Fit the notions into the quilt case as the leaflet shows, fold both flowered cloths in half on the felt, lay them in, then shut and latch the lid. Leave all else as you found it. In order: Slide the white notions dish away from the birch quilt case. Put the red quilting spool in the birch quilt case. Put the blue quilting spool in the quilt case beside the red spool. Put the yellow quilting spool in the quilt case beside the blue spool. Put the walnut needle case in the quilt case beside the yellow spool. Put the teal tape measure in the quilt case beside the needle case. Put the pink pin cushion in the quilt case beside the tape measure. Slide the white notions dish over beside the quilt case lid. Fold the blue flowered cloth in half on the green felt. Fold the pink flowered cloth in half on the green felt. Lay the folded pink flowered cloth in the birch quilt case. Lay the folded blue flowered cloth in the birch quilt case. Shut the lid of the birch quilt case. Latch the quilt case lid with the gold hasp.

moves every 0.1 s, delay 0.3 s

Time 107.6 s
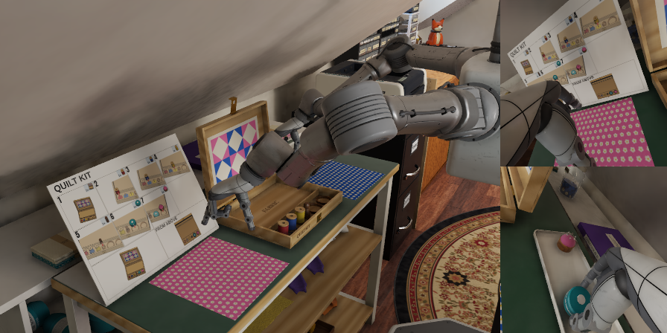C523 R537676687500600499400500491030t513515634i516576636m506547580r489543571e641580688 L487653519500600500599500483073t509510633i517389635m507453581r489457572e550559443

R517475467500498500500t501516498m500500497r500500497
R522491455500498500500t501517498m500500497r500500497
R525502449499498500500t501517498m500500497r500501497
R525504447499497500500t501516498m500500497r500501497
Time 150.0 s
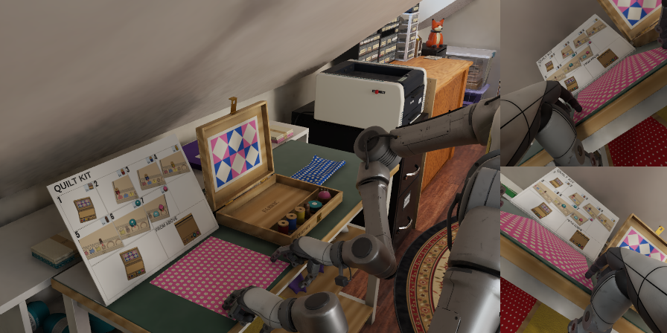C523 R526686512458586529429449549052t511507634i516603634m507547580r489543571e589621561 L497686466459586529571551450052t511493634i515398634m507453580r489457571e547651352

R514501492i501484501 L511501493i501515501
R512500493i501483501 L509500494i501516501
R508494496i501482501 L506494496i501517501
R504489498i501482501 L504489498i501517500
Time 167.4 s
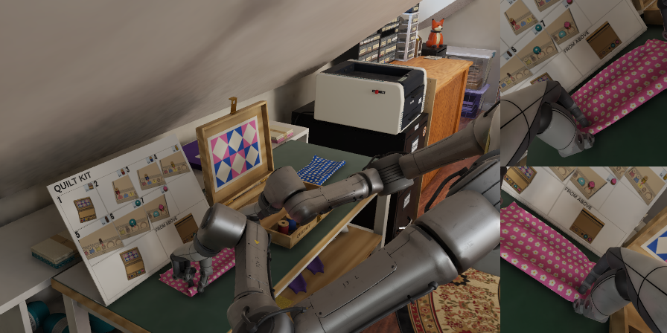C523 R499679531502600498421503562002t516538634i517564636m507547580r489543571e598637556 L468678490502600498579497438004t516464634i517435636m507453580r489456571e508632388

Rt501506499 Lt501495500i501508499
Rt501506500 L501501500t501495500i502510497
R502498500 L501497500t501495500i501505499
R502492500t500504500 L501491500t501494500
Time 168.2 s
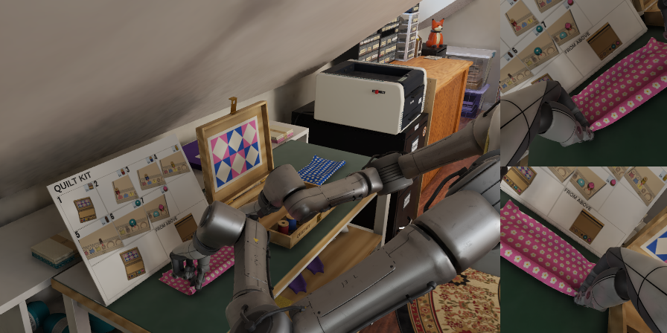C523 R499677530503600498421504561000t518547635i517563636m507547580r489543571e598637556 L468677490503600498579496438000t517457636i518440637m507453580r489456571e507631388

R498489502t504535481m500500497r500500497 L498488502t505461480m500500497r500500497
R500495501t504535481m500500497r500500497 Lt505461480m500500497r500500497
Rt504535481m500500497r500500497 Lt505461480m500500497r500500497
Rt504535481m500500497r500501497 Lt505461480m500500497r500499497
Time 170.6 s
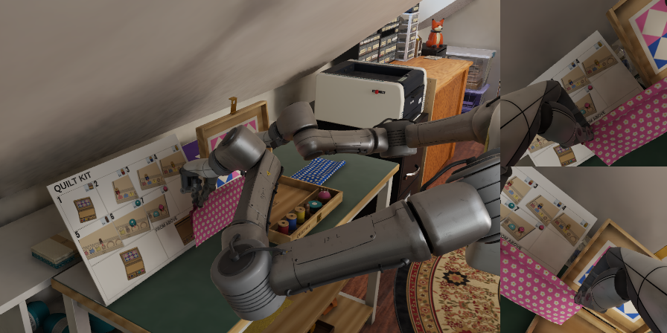C523 R500639565482598512420479556000t518547634i517562635m507549568r489547560e607619577 L470639524483598512580521444000t517458635i518442636m507451568r489453560e500620416

R522500551503500504500t504534482e537495517 L524500549503500504500t505461480e514498545
R522499550503500504500t504534482e535495514 L524499549503500504500t505461480e517497545
R522499550503500504500t504534482e534496511 L524499549503500504500t505461480e520497544
R522500550503500504500t504534482e532496509 L524500548504500505500t505461480e522496543
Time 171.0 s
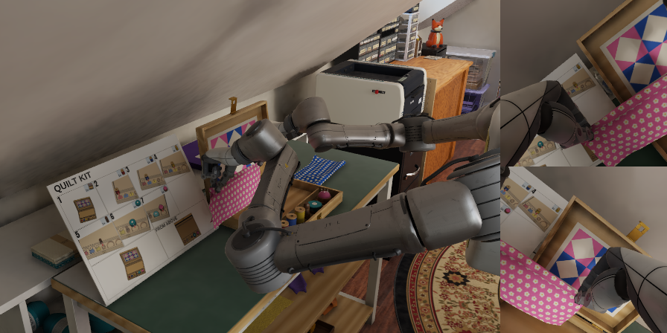C523 R510639587477596515421472555000t518547634i517562635m507549568r489547560e624619585 L480639545477596515579527445000t517458635i518443636m507451568r489453560e505621435

R519503548503500505500t504534482e528498506 L521504546504501505500t505461480e523496540
R515509544503500505500t504534482 L516510543504501505500t505461480e524497536
R504522531503500504500t504534482 L504523530503500504500t505461480e521504524
R497534516502501503500t504534482 L497534515t505461480e516511510
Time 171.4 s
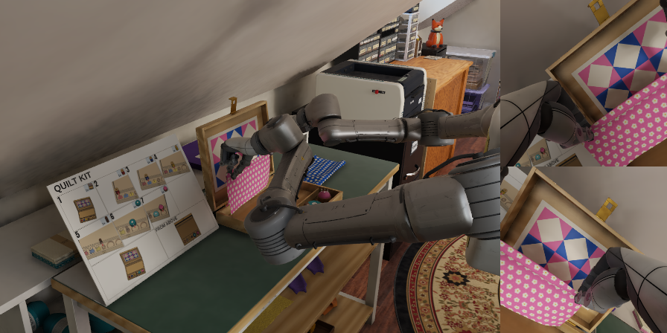C523 R519639608472594519423466553000t518547634i517562635m507549568r489547560e639617591 L490639566471594519577534447000t517458635i518443636m507451568r489453560e514620454

R503536499499501497500t504534482 L502537497499500497500t505461480e509514500
R515532487495500491500t504534482 L514532486495500491500t505461480
R524527482492500488500t504534482 L524528481493500488500t505461480
R527527481491500487500t504534482 L527527481492500487500t505461480
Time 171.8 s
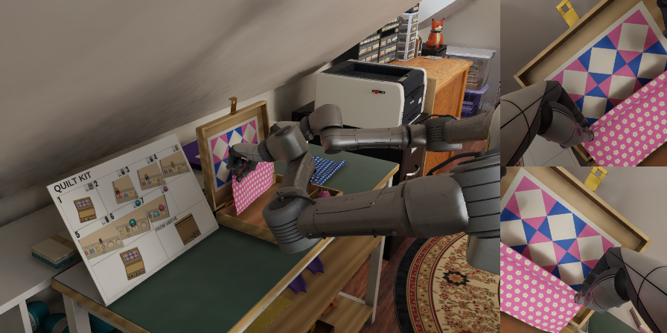C523 R521650620468592521424461553000t518548634i517562635m507549568r489547560e645621590 L492650578468592521576538447000t517458635i518443636m507451568r489453560e522621464

R526528482491500487500t504534482 L526528482491500486500t505461480
R524527482491500487500t504534482 L524528482491500486500t505461480
R523525483492500487500t504534482 L523526483491500487500t505461480e505508499
R521521485493500488500t504534482 L520521484492500489500t505461480e504505500
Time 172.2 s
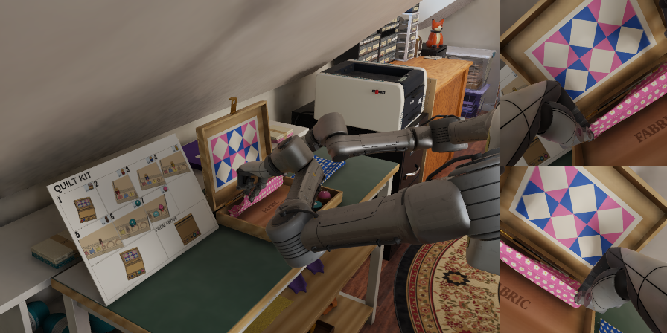C523 R531663613484598511420481556000t518548634i517562635m507549568r489547560e649621590 L502662570484598511581520444000t517458635i518443636m507451568r489453560e524627462

R516515488494500490500t504534482 L516515488494500491500t505461480
R511509492495500493500t504534482 L511509492496500493500t505461480
R506504495497500496500t504534482 L506504495497500496500t505461480
Rt504534482 Lt505461480
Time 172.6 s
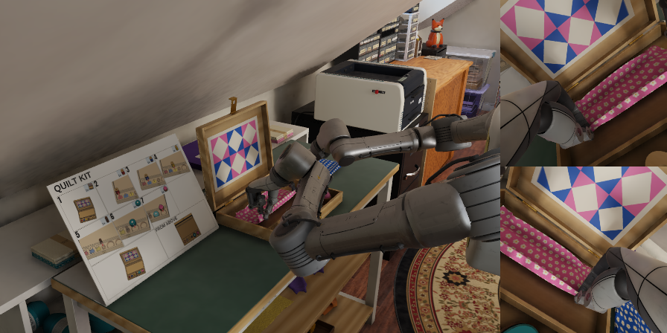C523 R541673606501600499418501557000t518548634i517562635m507549568r489547560e651620590 L512673563501600499582499443000t517458635i518443636m507451568r489453560e527631460

Rt504534482 Lt505461480
Rt504534482 Lt505461480
Rt504534482 Lt505461480
Rt504534482 Lt505461480
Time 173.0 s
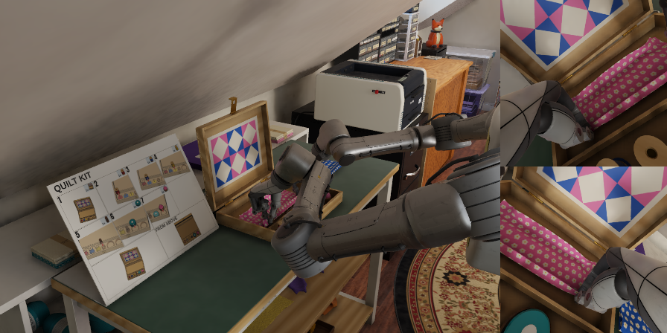C523 R543675604505600495418507557000t518548634i517562635m507549568r489547560e651619591 L514675562506600496582493443000t517457635i518443636m507451568r489453560e527632460

Rt504534482 L499499498t505461480
R499499498t504534482 Lt505461480
Rt504534482 Lt505461480
Rt504534482 Lt505461480
Rt504534482 Lt505461480
Rt504534482 Lt505461480
Rt504534482 Lt505461480
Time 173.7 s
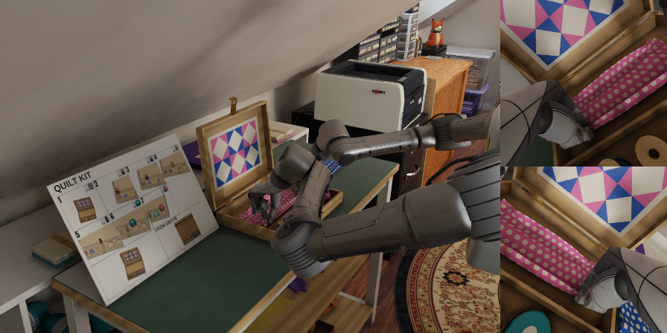C523 R543675604506600495418507557000t518548634i517562635m507549568r489547560e650619591 L514675562506600496582493443000t517458635i518443636m507451568r489453560e527632460

Rt504534482 Lt505461480
Rt504534482 Lt505461480
Rt504534482 Lt505461480
Rt504534482 Lt505461480
Rt504534482 Lt505461480
Rt504534482 Lt505461480
Rt504534482 Lt505461480
Rt504534482 Lt505461480
Rt504534482 Lt505461480
Rt504534482 Lt505461480
Rt503530485i506469485m500500501r500499501 Lt504466483i507534482m500501501r500501501
R500500499t501511494i503485493m500500502r500498504 L500500498t502484493i503515493m500501505r500502504
Rt498489499i500503499m499499507r500499506 L500501499t499506498i499491500m500502511r500501507
R499500499t497481500i499510500m499499511r500497508 L499500499t498514499i498484499m500500508r500502509
R499499500t497480501i499513501r500498507 L498499500t497516500i497483499m500500507r500502507
R498499500t498488501i499509501m500500505 L498499500t498510501i498490500m500500502
R497497501t499497500i499502500 L498498501i500498500m500500502
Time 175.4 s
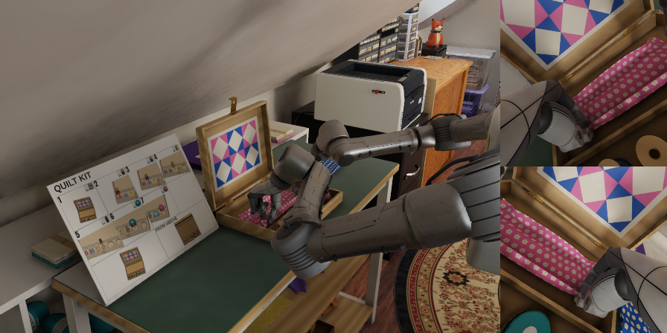C523 R543676604506600495418507557000t517543633i518562634m507548573r489545565e650620591 L514676562506600496582493443000t517459633i518440635m507453576r489455566e527632460

R497495501t500501500 L498495501
R498489501 L498490500
R499483500e496488505 L498483500
R499473498e497485506 L498473499t500499500
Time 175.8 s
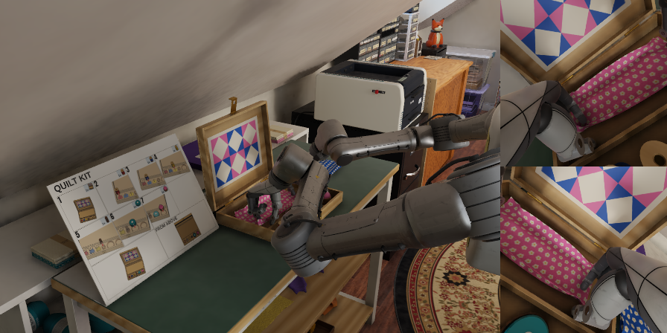C523 R541675605505600495418507557017t515528634i516573635m507547580r489543571e649620591 L513675562506600496582493443016t515472634i516427635m507453580r489457571e527632460

R498463496e496484506 L499463497
R500465486e497487505 L500466486500500501500
R503478470501500501500 L502479469501500501500e484503477
R506492458 L504493457501500501500e477504464
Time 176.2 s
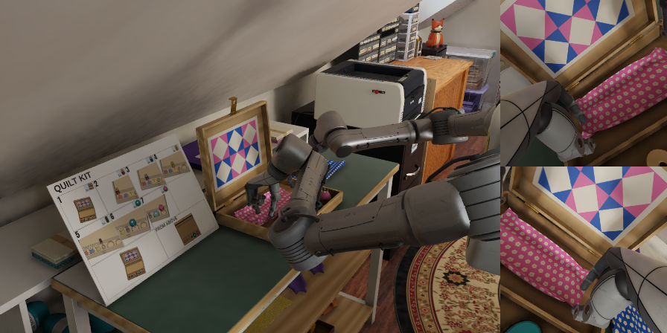C523 R541667605505600496418507557015t515529634i516573635m507547580r489543571e649615592 L512667563506600496582493443016t515472635i517427635m507453580r489457571e526629461

R506499455501500501500 L504499454501500501500e478505461
R505502460501500501500 L505503460500500501500e487508467
R504502470 L504503470
R503501483 L503502482
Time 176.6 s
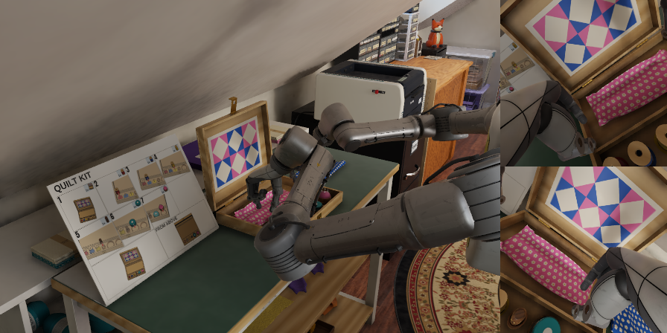C523 R542660593504600497418505557015t515529634i516573635m507547580r489543571e649613593 L512659550504600498582496443016t515471635i517427635m507453580r489457571e519629453

R502500493500500500500 L501501491
L500500497
L500500499500500500500
hold
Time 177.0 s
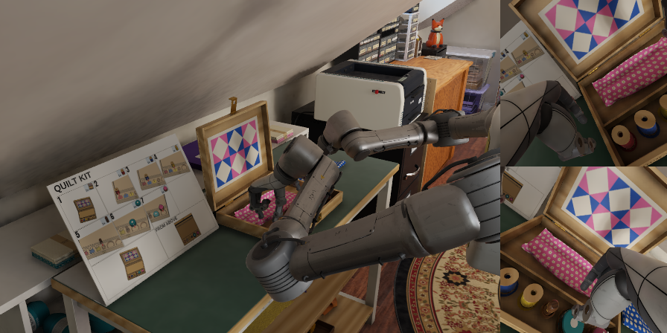C523 R543661583503600498418504558015t515529634i516573635m507547580r489543571e649617592 L513660540503600498582496443016t515471635i517427635m507453580r489457571e515632442

hold
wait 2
B500496500
B500487500
B500477500
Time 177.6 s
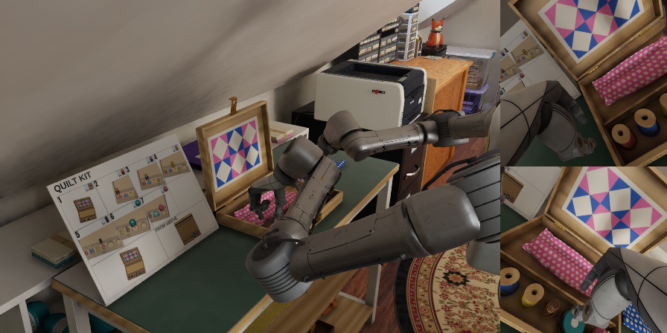C523 R543661582503600498418504557015t515529634i516573635m507547580r489543571e649617592 L513661540503600498582496443016t515471635i517427635m507453580r489457571e515632441

R502500501 B501467500
B501458500
B501451500
B501445500
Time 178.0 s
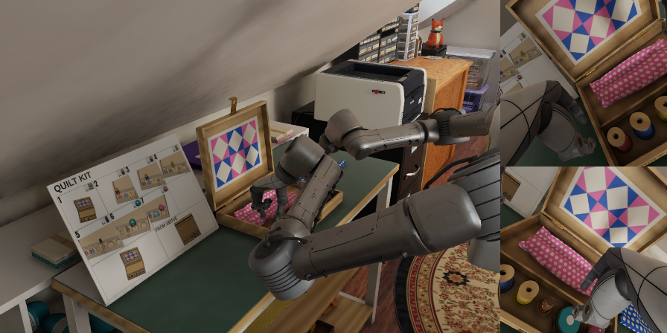C523 R545660586503600498418504557015t515529634i516573635m507547580r489543571e652617596 L515661543503600498582496443016t515471635i517427635m507453580r489457571e517632445

B501439501
B501435501
B501431501
B501428502
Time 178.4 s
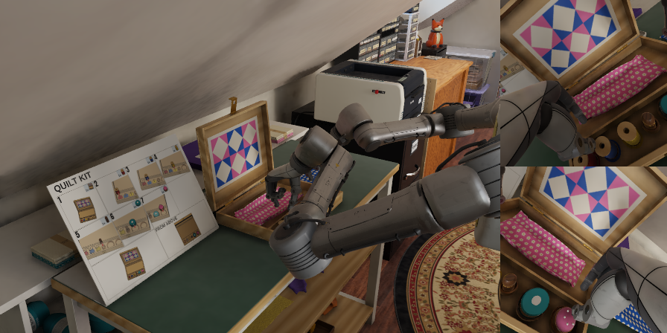C523 R557661603503600498418504557015t515529634i516573635m507547580r489543571e662617612 L527661560503600498582496443016t515471635i517427635m507453580r489457571e528632462

B501429500
L508497502 B501432499
B501435500
B502440500
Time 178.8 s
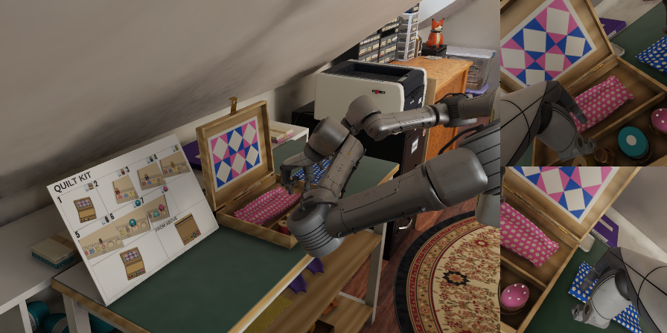C523 R570660625504600498418504557015t515529634i516573635m507547580r489543571e680616636 L540661583504600498582496444016t515471635i517427635m507453580r489457571e544632486

B502446500
B500451497
B499458498
B500467500
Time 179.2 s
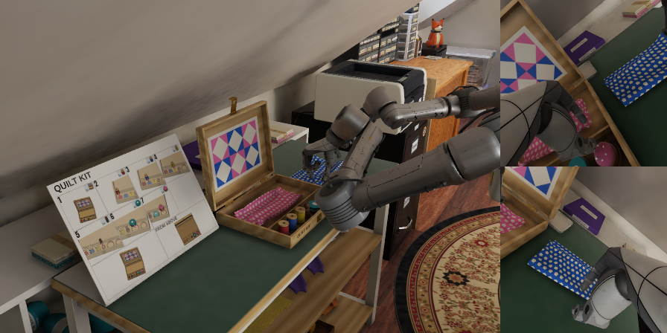C523 R586660648503600498418504557015t515529634i516573635m507547580r489543571e695617659 L557660605503600498583496444016t515471635i517427635m507453580r489457571e559632509

B501477501
B501487501
hold
hold
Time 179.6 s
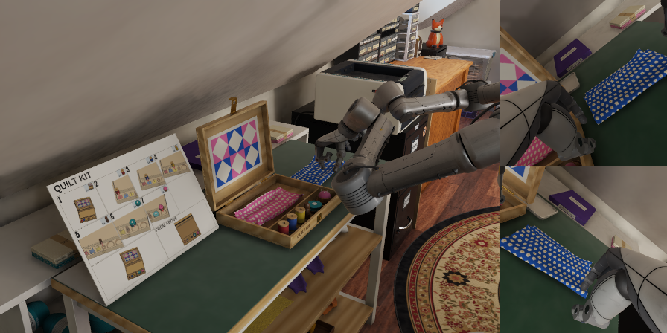C523 R598660665503600497418504557015t515529634i516573635m507547580r489543571e707617674 L569660622503600498582496443016t515471635i517427635m507453580r489457571e571631527

hold
hold
hold
hold
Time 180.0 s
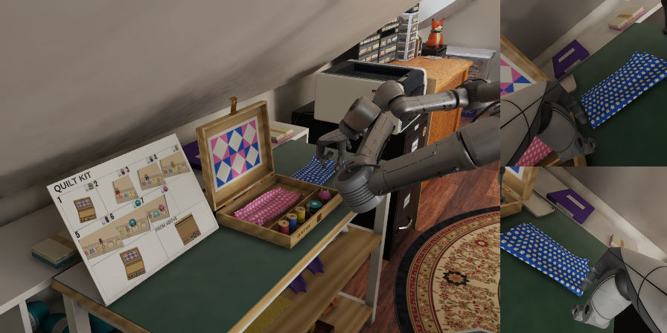C523 R599660666503600498418504557015t515529634i516573635m507547580r489543571e708617677 L569660623503600498582496443016t515471635i517427635m507453580r489457571e572632529

hold
R493503506499500499500 L495503506499500499500
R483507512498500498500 L487507514498500498500
R471512520497500496500 L477512524497500496500
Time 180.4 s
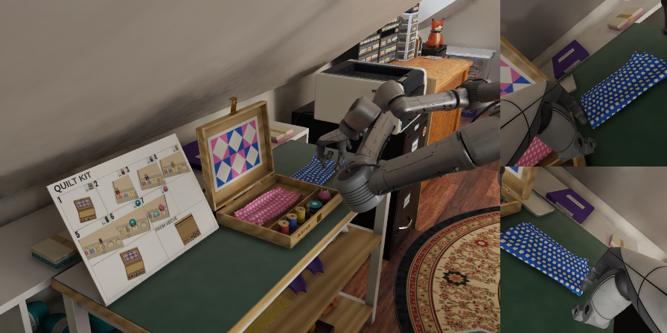C523 R599660667503600498418504557015t515529634i516573635m507547580r489543571e708617677 L569660624503600498582496443016t515471635i517427635m507453580r489457571e572632530

R463515525497500495500 L471515530497500495500
R460516527497500495500 L468517533497500494500
R462517526497500495500 L469518531497500495500
R473522518498500497500 L479522522498500497500
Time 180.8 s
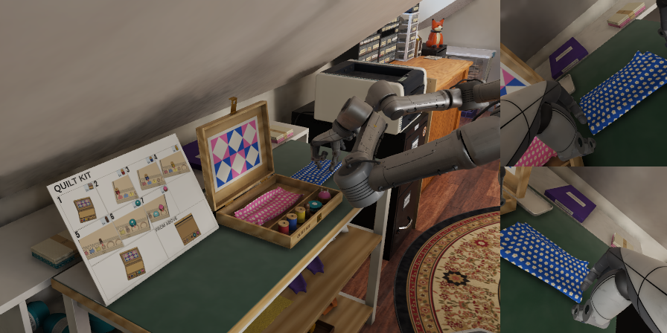C523 R592663671507600495418508557015t515529634i516573635m507547580r489543571e701617676 L564663629506600495582492443016t515471635i517427635m507453580r489457571e573629534

R485527510499500499500 L490526511500500499500
R495525504 L498523504e498507492
R501518501 L500516502
R506510501 L500509505
